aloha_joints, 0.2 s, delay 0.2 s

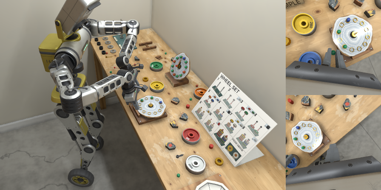R joints 108 63 -109 121 -99 74 59, 435 -251 173, 30 0 -96, 0 -100 0, 0. L joints 91 14 -105 112 -123 79 99, 415 -11 101, 46 -4 -89, -10 -99 0, 14. Torso joints 467. Base. Camera 541 -1175 1088, -6 74 -66, 99 10 2
[1.580, 0.248, -1.837, 1.963, -2.150, 1.379, 1.729, 0.13, 1.887, 1.095, -1.900, 2.106, -1.727, 1.296, 1.027, 0.00, 0.467, 0.000, 0.000, 0.000]

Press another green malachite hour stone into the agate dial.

[1.572, 0.008, -1.814, 1.694, -2.097, 1.339, 1.651, 0.00, 1.899, 1.093, -1.892, 2.105, -1.712, 1.308, 1.023, 0.00, 0.461, 0.000, 0.000, 0.000]
